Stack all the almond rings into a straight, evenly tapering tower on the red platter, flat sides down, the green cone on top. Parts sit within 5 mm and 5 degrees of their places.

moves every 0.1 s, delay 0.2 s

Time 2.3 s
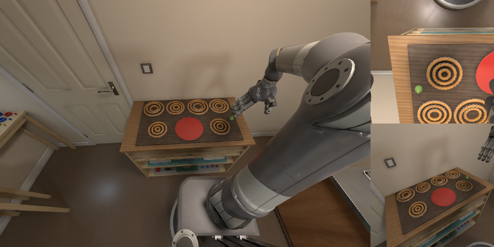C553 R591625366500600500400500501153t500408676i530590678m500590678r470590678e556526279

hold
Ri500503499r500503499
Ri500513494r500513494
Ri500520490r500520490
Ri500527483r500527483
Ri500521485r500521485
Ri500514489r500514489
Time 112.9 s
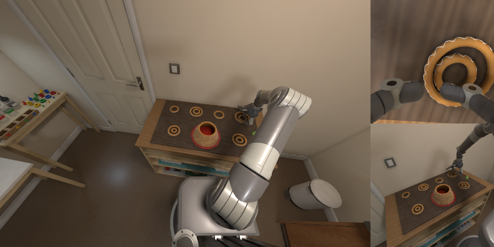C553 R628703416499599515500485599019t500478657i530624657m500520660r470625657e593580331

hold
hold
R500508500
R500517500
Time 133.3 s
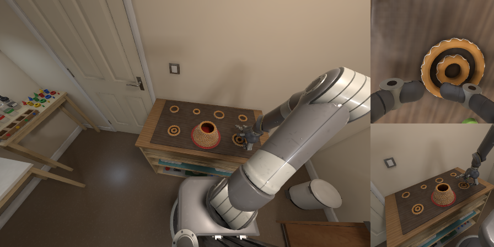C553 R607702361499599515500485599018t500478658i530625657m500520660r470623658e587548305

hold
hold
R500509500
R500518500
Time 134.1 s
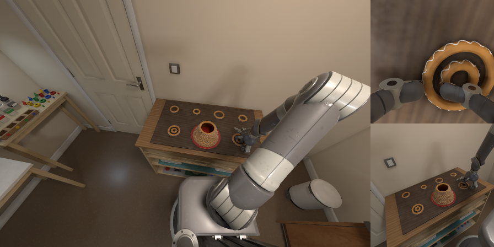C553 R607710361500599515500485599018t500478658i530625657m500520660r470623659e589553310

R500504494
R500503490
R500501489
R500500490
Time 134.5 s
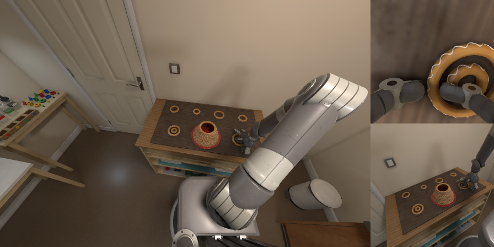C552 R607713359500599515500485599018t500478658i530625657m500519660r470623659e591555311

R500500494
R500501499
R500502502
R500503504t500504500m500496500r500502498
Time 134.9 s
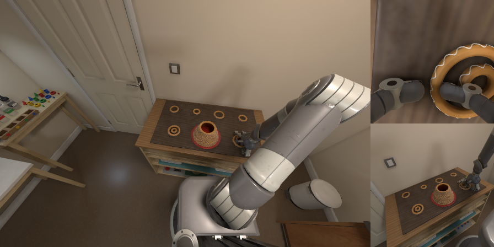C552 R607713356500599515500485599018t500478658i530625657m500520660r470623659e592554309

Rt500505500m500495500
R500502502m500495500
R500501502t500503501m500495500
Rt500503501m500501500
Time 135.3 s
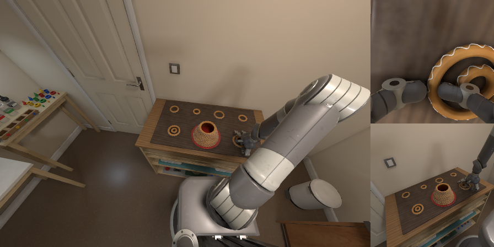C552 R607714357500599515500485599011t500482657i530625657m500516660r470622659e592555310

Rt500498500m500499499
Rt500500499i500498501m500495498r500501499
Ri500496504m500494498r500499501
R500500499t500501499i500493506r500497502
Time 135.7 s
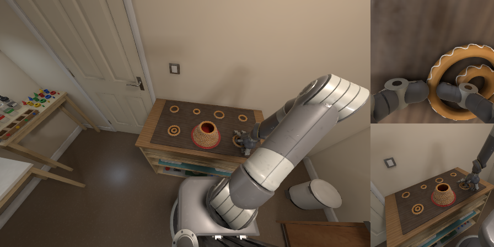C552 R607714357500599515499485599009t500483657i530624657m500515660r470622660e592555311

Rt500502499i500492506r500497502
Ri500495504m500496498r500498502
Ri500496503r500494504
Rt500503499i500496503
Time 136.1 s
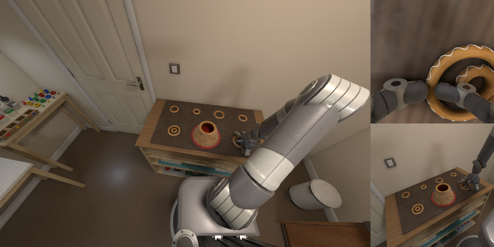C552 R607714357500599515500485599007t500483657i530616664m500513660r470618662e592555311

R499499500
R499498501m500495498r500497502
R500497503i500497502r500497502
R500496505t500504498i500496502m500493497r500495503
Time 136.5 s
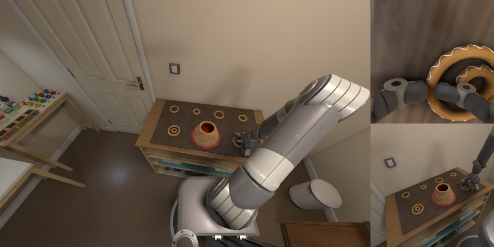C553 R607714357500599515500485599007t500483657i530612667m500513660r470612666e591555310

R500494505i500496503r500494503
R500492503t500505498i500494503m500492496r500494504
R500490501i500494504m500491495r500494504
R500488500t500506497i500495503m500490495r500494504
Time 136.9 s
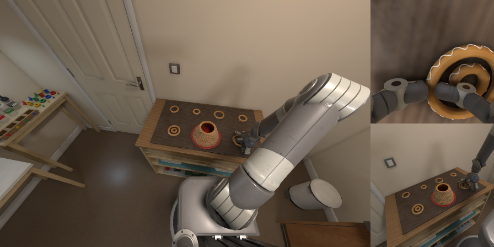C553 R607712359500599515500485599007t500483657i530608669m500513660r470606670e591554310

R500485500t500507497i500494503r500493503
R499482500
R497479500501500500500t500505498i500495502m500492496r500495502
R492474501503500500500t500503499i500496502m500494497r500498501
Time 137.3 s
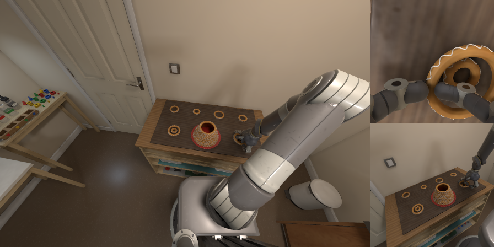C553 R607706359500599515500485599006t500483658i530601674m500513661r470599674e589551307

R486469502504500501500i500499500r500501500
R477467503t500503498i500501500m500494496
R468467505502500500500t500504498i500501500m500493496r500500501
R461470507i500499501m500492495r500498501
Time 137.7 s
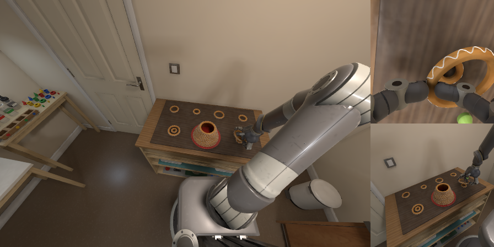C552 R602694360500598519500481598006t500484658i530597675m500513661r470598675e583543300

R458475506t500504498i500497501m500493497r500497501
R458478507t500504498m500494497
R457479508t500503502i500528481m500500503r500529481
R455481508r500529481
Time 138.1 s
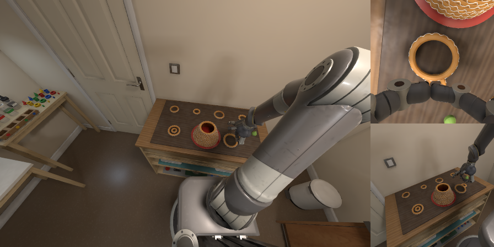C552 R585681362501598521500479598000t500487656i530596676m500506657r470596676e569533294

R454483507t500504501
R462487506t500502499i500507495m500497499
R481493504t500502498i500496503m500496498r500499500
R496499501i500493506r500498501
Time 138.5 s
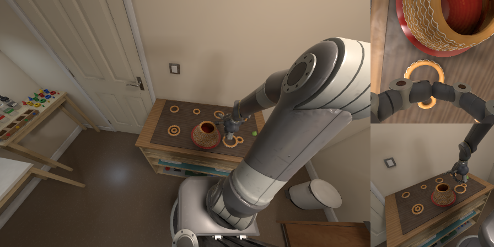C552 R566673366501598521499479598000t500488659i530623658m500508661r470621660e556529291

Ri500492506m500496498r500499501
Ri500493505r500501499
Ri500494504r500502498
R500499500t500501499m500497499
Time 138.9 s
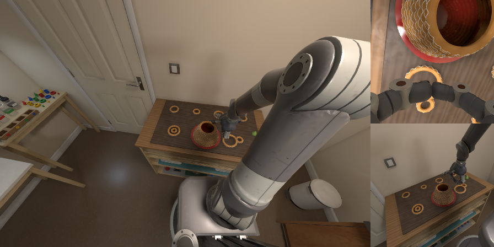C553 R563672366500598520500480598000t500488658i530616664m500507660r470616665e553528290

R502497499t500498499i500502499m500501499r500503498
R505497498t500493500i500508494m500508500r500506495
R510507496t500491500i500511492m500512500r500507494
R515519495499500500500i500509493
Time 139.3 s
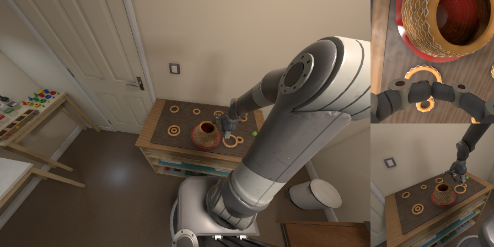C553 R563671366500598520499480598000t500486658i530614665m500508660r470619662e553528290

R519528494498500500500t500496500
R522532493498500500500
R524535492497500500500
R525536492497500500500
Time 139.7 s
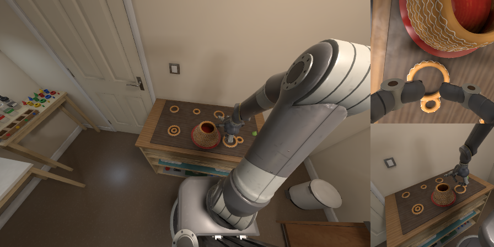C553 R570680363500598518499482598017t500479658i530625657m500519660r470624657e558530294

R525533492497500500500
R523529492498500499500
R520523493
R515518494
